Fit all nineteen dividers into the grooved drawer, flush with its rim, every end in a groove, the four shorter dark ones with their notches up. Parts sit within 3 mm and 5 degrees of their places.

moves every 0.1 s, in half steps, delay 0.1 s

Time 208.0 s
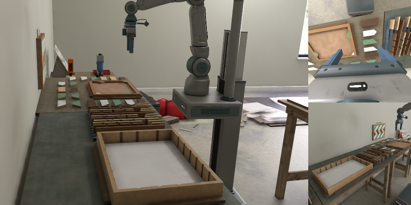C515 R470557719501600500519500402110e555479727

hold
B500500502
B500500506
B500500512
B500500519
B500500525
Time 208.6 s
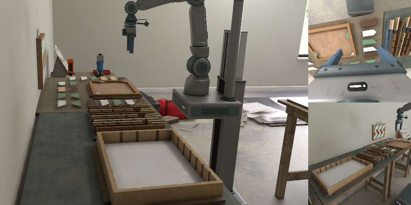C515 R470557718501600500520500402110e555479727

B500500531
R501500498 B500500537
B500500543
B500500548
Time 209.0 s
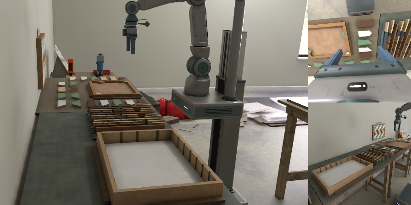C515 R472557709501600500528500404110e556479724

B500500553
B500500558
B500500562
B500500567
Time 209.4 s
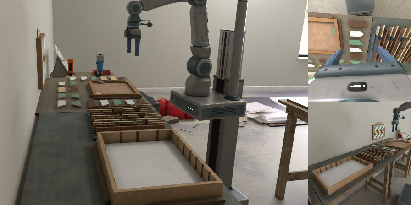C515 R476557693501600500542500409110e557479721

B500500571
R501500498 B500500576
B500500579
B500500582
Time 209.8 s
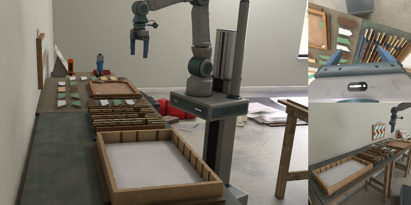C515 R486557673501600500559500419110e560479716

B500500585
B500500587
B500500590
B500500591
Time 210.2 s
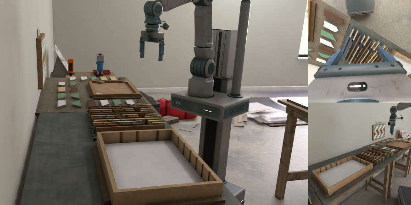C515 R503557652500600500576500435110e564479711

B500500593
B500500593
B500500593
B500500593
